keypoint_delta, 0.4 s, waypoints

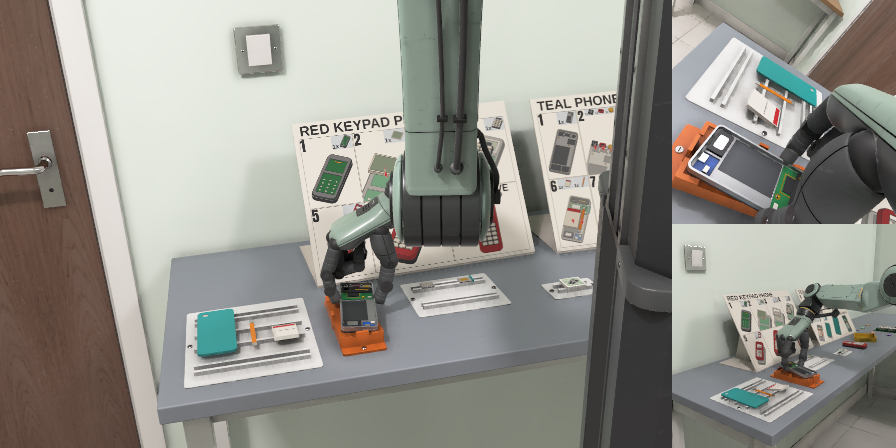R 1 506 973, -7 100 -3, -100 -7 -1, 33, tips 19 21 149, 20 90 150, 8 54 76, -14 52 68. Base. Camera 1350, -2 37 93, 100 6 0

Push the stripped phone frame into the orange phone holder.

R491499499493499502523503496t501516498i502485497m500499501r500500500 B500500500
